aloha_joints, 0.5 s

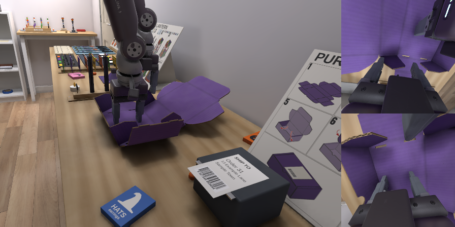R joints -24 56 20 83 30 18 -94, 442 23 17, 0 17 -99, 100 0 0, 59. L joints -9 54 17 75 0 36 -81, 516 117 70, -4 0 -100, -100 -1 4, 76. Torso joints 814. Base. Camera 267 -589 318, 42 81 -40, 90 -44 6
[-0.156, 0.946, 0.300, 1.301, 0.007, 0.633, -1.408, 0.81, -0.425, 0.983, 0.351, 1.457, 0.520, 0.322, -1.643, 0.63, 0.814, 0.000, 0.000, 0.000]

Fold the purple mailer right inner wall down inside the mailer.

[-0.159, 0.912, 0.312, 1.358, 0.044, 0.741, -1.428, 0.80, -0.420, 1.013, 0.354, 1.428, 0.536, 0.328, -1.662, 0.64, 0.813, 0.000, 0.000, 0.000]
